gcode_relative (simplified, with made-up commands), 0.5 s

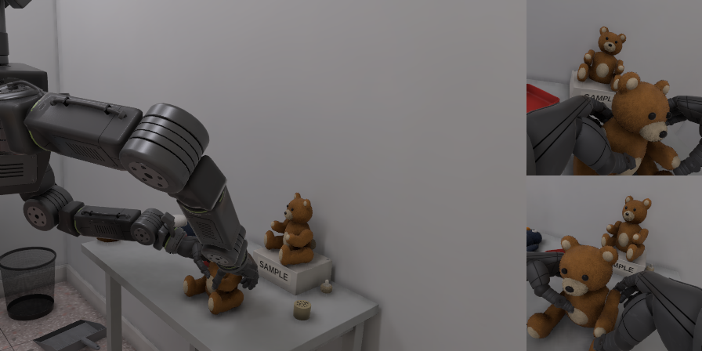R 454 -258 72, -8 50 -86, 99 12 -2, 60, tips 11 4 105, 20 80 105, 3 74 105, -10 71 102, -23 73 92. L 466 -194 64, 9 -87 -49, -100 -9 -1, 51, tips 15 -8 105, 18 -72 105, 4 -73 105, -10 -71 102, -23 -68 92. Base. Camera -42 -1082 562, 55 80 -25, 83 -55 6

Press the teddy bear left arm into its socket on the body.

T1 G91 G1 X0.8 Y-0.5 Z0.8 A0.0 B0.0 C0.0 S46.8
T1 M100 (thumb) -0.7 -17.0 3.8
T1 M100 (index) 0.1 8.7 0.7
T1 M100 (middle) 0.7 4.3 0.8
T2 G91 G1 X0.0 Y0.0 Z0.0 A0.0 B0.0 C0.0 S36.6
T2 M100 (thumb) -1.1 -0.1 0.0
